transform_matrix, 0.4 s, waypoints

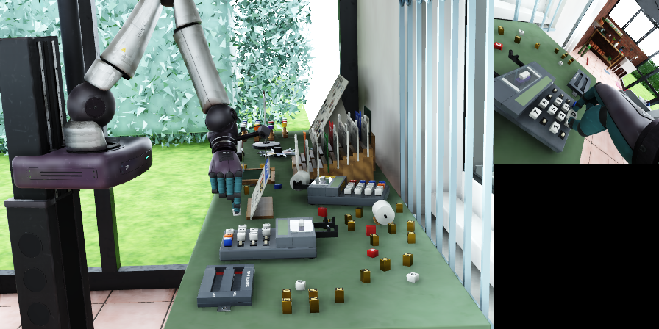R 421 -38 96, 6 -15 -99, 31 -94 16, 6, tips 15 31 124, 16 59 125, 7 45 63, -10 43 56, -22 42 51. Base. Camera 828 -1436 501, -25 95 -21, 97 25 -5
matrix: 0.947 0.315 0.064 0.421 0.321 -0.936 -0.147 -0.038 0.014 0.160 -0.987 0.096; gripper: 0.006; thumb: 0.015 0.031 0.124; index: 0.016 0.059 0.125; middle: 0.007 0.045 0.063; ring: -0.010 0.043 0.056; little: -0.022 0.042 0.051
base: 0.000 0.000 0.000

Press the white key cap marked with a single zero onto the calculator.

matrix: 0.979 0.202 0.032 0.400 0.204 -0.966 -0.156 -0.021 -0.001 0.159 -0.987 0.074; gripper: 0.000; thumb: 0.017 0.043 0.121; index: 0.018 0.049 0.122; ring: -0.011 0.043 0.056; little: -0.021 0.041 0.051
